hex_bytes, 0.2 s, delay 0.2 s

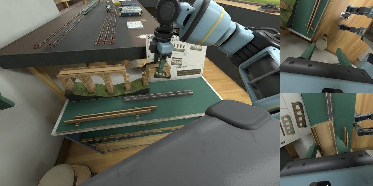R 87 264 390, 0 100 0, 21 0 -98, 56. L -253 154 66, -1 100 -1, 43 0 -90, 70. Base. Head -26 50. Camera 472, 0 77 64, 100 0 0

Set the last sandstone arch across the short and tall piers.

65272783A7F97F884A9098008008008008008005DE800800800800800
